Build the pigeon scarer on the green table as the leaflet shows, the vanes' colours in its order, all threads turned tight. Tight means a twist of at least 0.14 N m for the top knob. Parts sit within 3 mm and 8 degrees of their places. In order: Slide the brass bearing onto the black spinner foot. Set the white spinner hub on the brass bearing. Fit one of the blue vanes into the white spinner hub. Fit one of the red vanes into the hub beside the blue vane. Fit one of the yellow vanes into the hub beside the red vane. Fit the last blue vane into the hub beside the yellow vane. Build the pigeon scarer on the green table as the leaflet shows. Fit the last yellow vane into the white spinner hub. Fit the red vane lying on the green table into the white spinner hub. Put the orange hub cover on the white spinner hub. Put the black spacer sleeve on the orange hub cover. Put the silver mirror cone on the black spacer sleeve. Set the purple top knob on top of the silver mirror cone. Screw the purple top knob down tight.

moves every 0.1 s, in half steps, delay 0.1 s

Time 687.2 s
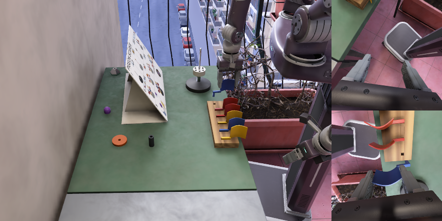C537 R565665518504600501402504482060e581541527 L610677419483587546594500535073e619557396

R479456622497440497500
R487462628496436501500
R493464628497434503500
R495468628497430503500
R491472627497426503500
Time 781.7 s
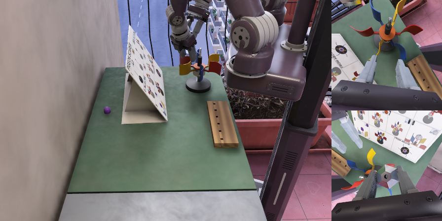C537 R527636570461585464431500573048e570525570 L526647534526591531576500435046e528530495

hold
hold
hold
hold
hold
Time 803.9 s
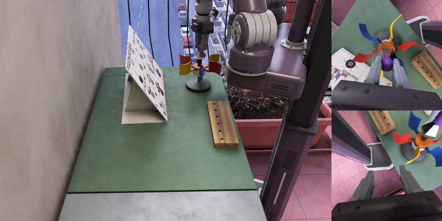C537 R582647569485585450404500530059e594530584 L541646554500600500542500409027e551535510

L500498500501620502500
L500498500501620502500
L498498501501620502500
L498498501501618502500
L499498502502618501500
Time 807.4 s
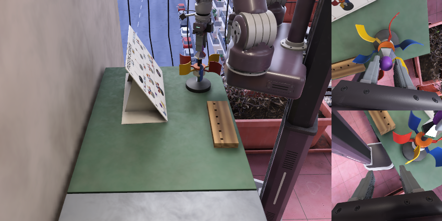C537 R582647569485585450404500530059e594530584 L540646555501600500526500597035e551536510

L499498498500380500500
L501500498500382500500
L501498498500382500500
L501498498500382500500
L499498498500380500500
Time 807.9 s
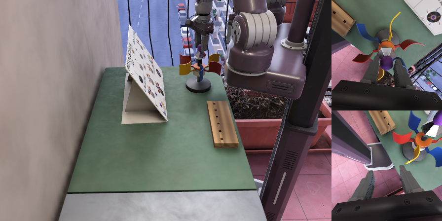C537 R582647569485585450404500530059e594530584 L540646555500600500428500569035e551536510

L499498498500380500500
L501498496501382498500
L501498498501382498500
L501500498500380500500
L501500496500382500500
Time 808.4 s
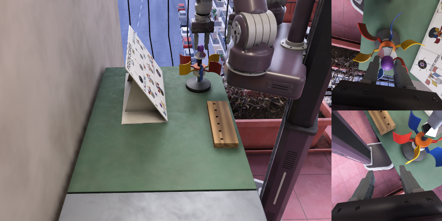C537 R582647569485585450404500530059e594530584 L540646555500600500404500470035e551536510

L501498496500382500500
L499498498499380498500
L499498498499382498500
L499498498502382499500
L501498498502382499500
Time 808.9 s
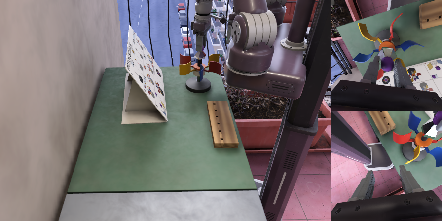C537 R582647569485585450404500530059e594530584 L540646555500600500479500402035e551536510

L501500498500382500500
L501498498500380500500
L501498498500380500500
L501498498502408499500
L499498498502452499500
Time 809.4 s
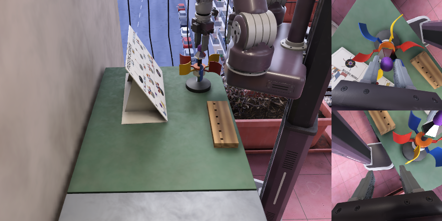C537 R582647569485585450404500530059e594530584 L540646555500600500571500430035e551536510

L499498498
hold
hold
hold
L501498498500500500489
hold
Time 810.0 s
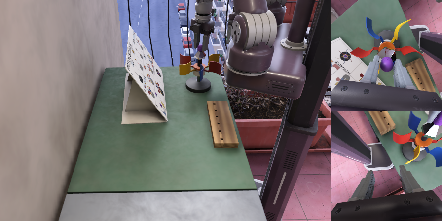C537 R582647569485585450404500530059e594530584 L540646555500600500576500435032e551536509

hold
L499498498500500500494
L499498498500508500500
L499498498500548500500
L499498498500590500500
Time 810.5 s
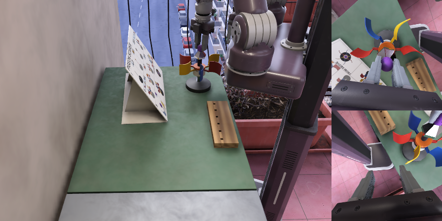C537 R582647569485585450404500530059e594530584 L540646555500600500567500425027e551536509

L499498498500614500500
L499498498501620502500
L500500500501620502500
L500500500501618502500
L500498500500620500500
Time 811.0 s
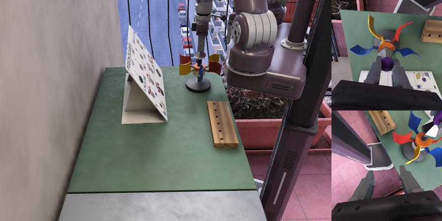C537 R582647569485585450404500530059e594530584 L541646554500600500470500405027e551536509

L498498501501620502500
L501498502501620502500
L501498502501618502500
L501500502501618502500
L501500502502620501500
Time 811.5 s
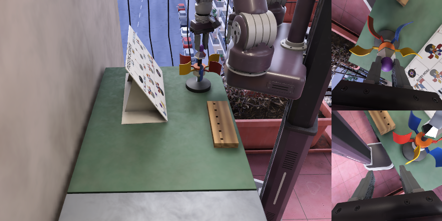C537 R582647569485585450404500530059e594530584 L540646554500600499402500480027e551536509

L501500502502620501500
L502500501502620501500
L503498503501620502500
L503498503501620502500
L502500501502618499500
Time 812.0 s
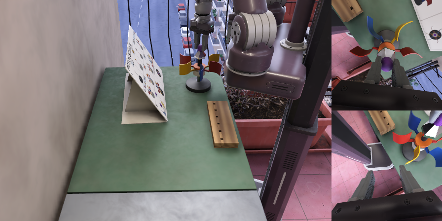C537 R582647569485585450404500530059e594530584 L540646554500600499436501576027e551537510

L502500501502618499500
L504500501502620499500
L504498501502620501500
L504498501502620501500
L504498499502618499500
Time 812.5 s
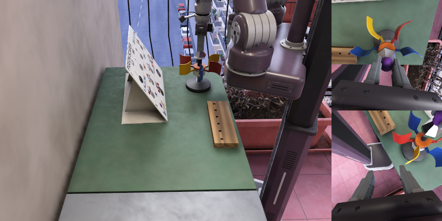C537 R582647569485585450404500530059e594530584 L540646554500600499535501594027e551537509

L506498498502620499500
L506498498502612499500
L504498499500572500500
L503498497500528500500
L503498497502506499500
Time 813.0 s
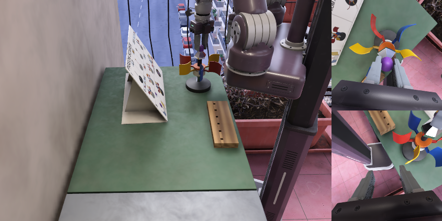C537 R582647569485585450404500530059e594530584 L540646555500600499589501545027e551537509

hold
hold
L503498497500500500510
L503498497500500500508
L503498497499492498500
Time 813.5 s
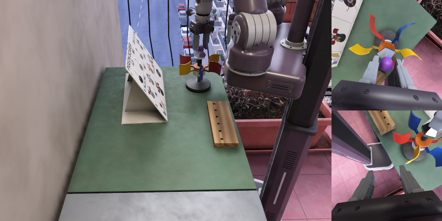C537 R582647569485585450404500530059e594530584 L540646555499600500590501544037e551537509

L501498498501452498500
L499500498502408499500
L499500498500384500500
L501498498500380500500
L501498498500380500500
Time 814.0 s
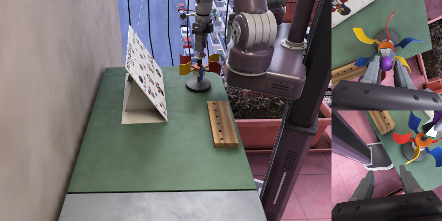C537 R582647569485585450404500530059e594530584 L540646555500600500535500594035e551537509

L501498498499382498500
L501498498499382498500
L499498498500380500500
L499498498500380500500
L501498498500380500500
